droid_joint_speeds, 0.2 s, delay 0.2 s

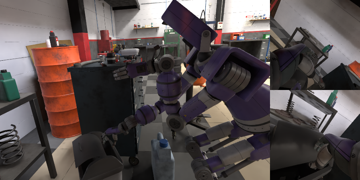R joints 75 4 -45 53 -20 -38 68, 707 -39 467, 31 8 -95, 95 -12 30, 47, tips 15 16 124, 21 77 125, 4 77 125, -13 78 122. L joints 71 -20 -18 141 -17 -99 75, 547 18 955, 64 -71 -29, -74 -67 2, 96, tips 15 12 123, 21 -106 124, 4 -106 125, -13 -107 122. Torso joints 186. Camera 398 800 1102, 12 -95 -30, -99 -11 -6

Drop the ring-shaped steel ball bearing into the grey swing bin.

[0.04, 0.36, -0.08, 0.88, 0.55, -0.56, -0.38, 0.51, 0.000, 0.000, 0.000, 0.000, 0.007, 0.000, 0.000, 0.005, 0.001, 0.000, 0.011, 0.000, 0.01, 0.00, 0.00, 0.00, 0.00, -0.01, 0.00, 0.00, 0.000, 0.000, 0.000, 0.000, 0.000, 0.000, 0.000, 0.000, 0.000, 0.000, 0.000, 0.000, -0.003]
